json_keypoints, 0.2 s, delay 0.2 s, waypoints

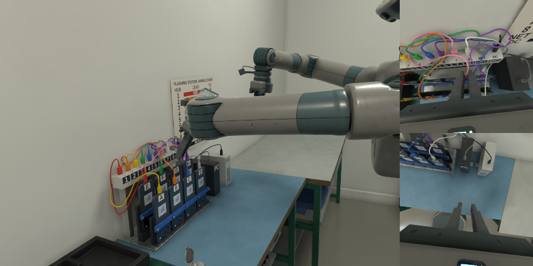R 552 -199 347, 14 1 -99, 0 -100 -1, 27. L 791 31 238, 51 3 -86, 5 -100 -1, 12. Base. Camera 151 959 566, 49 -84 -21, -87 -49 -5
{"right": {"points": [535.3, -199.9, 466.0, 551.8, -175.4, 347.3, 551.9, -222.4, 347.0]}, "left": {"points": [729.5, 27.3, 340.6, 792.1, 15.1, 237.7, 790.5, 47.0, 237.9]}, "base": [0.0, 0.0, 0.000]}

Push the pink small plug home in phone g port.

{"right": {"points": [534.8, -198.6, 465.8, 551.4, -174.2, 347.2, 551.5, -221.1, 346.8]}, "left": {"points": [729.5, 60.8, 340.9, 791.8, 54.2, 238.1, 790.8, 74.2, 238.1]}, "base": [0.0, 0.4, 0.000]}
